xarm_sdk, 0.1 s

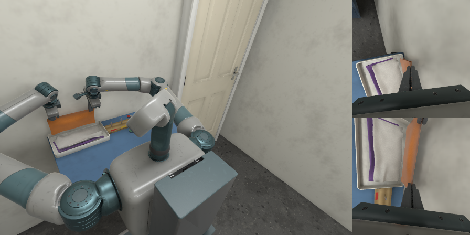R 747 19 957, 50 0 -87, 87 1 50, 2. L 746 221 956, 50 1 -87, 87 1 50, 3. Base. Camera -258 259 1620, 59 -57 -57, -62 -77 14
right.set_servo_cartesian([747.0, 19.3, 956.5, 150.1, 0.0, 90.5])
right.set_gripper_position(16)
left.set_servo_cartesian([746.3, 221.2, 956.2, 149.9, -0.3, 90.5])
left.set_gripper_position(19)
base.move(0.0, 0.0, 0.0)

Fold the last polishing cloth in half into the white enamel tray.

right.set_servo_cartesian([738.5, 19.1, 939.8, 150.1, 0.1, 90.5])
right.set_gripper_position(0)
left.set_servo_cartesian([738.2, 221.2, 939.8, 149.9, -0.3, 90.4])
left.set_gripper_position(42)
base.move(0.0, 0.1, 0.0)
